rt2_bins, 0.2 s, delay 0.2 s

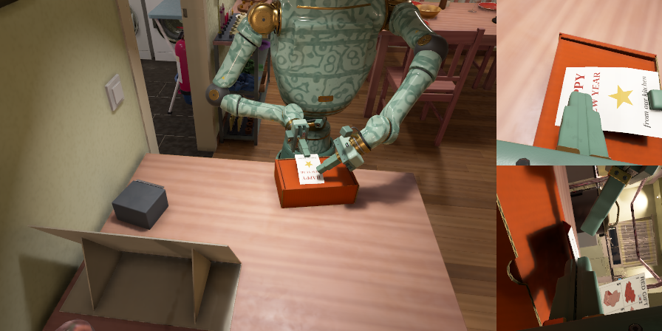R 448 -134 112, 99 8 -12, 12 3 99, 0. L 535 -108 123, -2 -76 -65, -100 2 1, 0. Base. Camera 1371 -395 826, -78 6 -63, 8 100 -1

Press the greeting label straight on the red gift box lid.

0 128 128 127 128 128 128 255 128 127 121 128 128 128 255 128 128 128
